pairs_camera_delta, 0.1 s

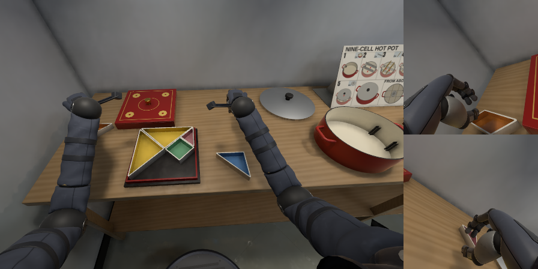R 128 -125 732, 3 30 95, 6 -95 30, 23, tips 15 28 124, 24 66 125, 6 65 125, -10 40 66, -21 40 59. L -455 -91 655, -34 35 87, 64 77 -6, 13, tips 15 -33 124, 24 -61 126, 7 -61 126, -10 -40 66, -21 -40 59. Base. Camera 559, 0 -67 -74

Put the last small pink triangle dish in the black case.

R: position x=+23 y=-32 z=+29 rotation rx=+0.0 ry=+5.7 rz=+6.3 grip=-1 thumb thumb_x=+0 thumb_y=+0 thumb_z=+0 index index_x=+0 index_y=+0 index_z=+0 middle middle_x=+0 middle_y=+0 middle_z=+0 ring ring_x=+0 ring_y=+0 ring_z=+0 little little_x=+0 little_y=+0 little_z=+0 | L: position x=+0 y=+0 z=+0 grip=+1 thumb thumb_x=+0 thumb_y=+0 thumb_z=+0 index index_x=+0 index_y=+0 index_z=+0 middle middle_x=+0 middle_y=+0 middle_z=+0 ring ring_x=+0 ring_y=+0 ring_z=+0 little little_x=+0 little_y=+0 little_z=+0 | base forward=+0 left=+0 turn_left=+0.0
